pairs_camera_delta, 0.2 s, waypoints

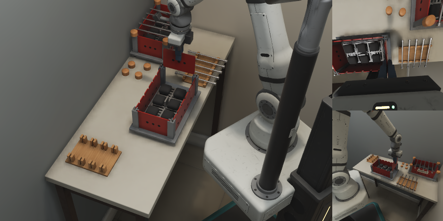R 47 -195 1662, 0 68 73, 38 -68 63, 3. Base. Camera 1271, 0 -68 -73

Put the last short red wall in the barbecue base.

position x=+0 y=+19 z=+21 rotation rx=+0.1 ry=-0.2 rz=-0.2 grip=-3 | base forward=-1 left=+0 turn_left=+0.0
